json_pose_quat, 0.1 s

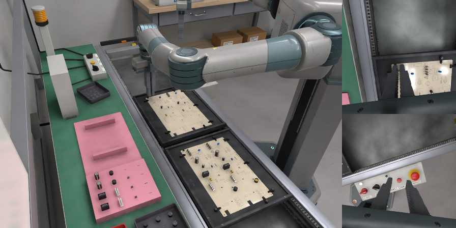R 516 -259 151, 0 0 -100, 2 -100 0, 36. L 631 71 19, 0 0 -100, -84 -54 0, 6. Base. Camera 491 1034 662, 4 -79 -62, -100 -6 1
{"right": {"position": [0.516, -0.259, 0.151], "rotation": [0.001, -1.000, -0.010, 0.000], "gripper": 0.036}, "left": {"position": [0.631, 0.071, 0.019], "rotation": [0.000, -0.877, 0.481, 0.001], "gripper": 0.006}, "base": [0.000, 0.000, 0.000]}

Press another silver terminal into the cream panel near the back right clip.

{"right": {"position": [0.516, -0.258, 0.151]}, "left": {"position": [0.631, 0.068, 0.017], "rotation": [-0.001, -0.877, 0.480, -0.001], "gripper": 0.000}}
